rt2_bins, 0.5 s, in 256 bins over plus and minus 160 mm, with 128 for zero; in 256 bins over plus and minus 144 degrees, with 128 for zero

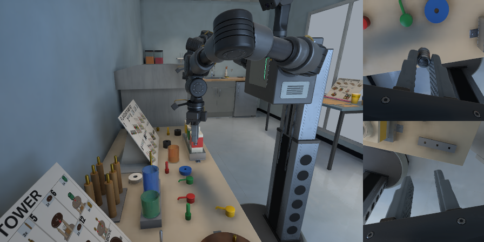R 449 -314 301, 1 0 -100, 50 -86 0, 30. L 469 233 185, 0 0 -100, -33 -94 0, 18. Base. Camera 552 981 486, -4 -96 -29, -100 4 -1

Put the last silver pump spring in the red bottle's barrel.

0 128 128 128 128 128 128 185 110 25 157 128 128 128 227 128 128 128
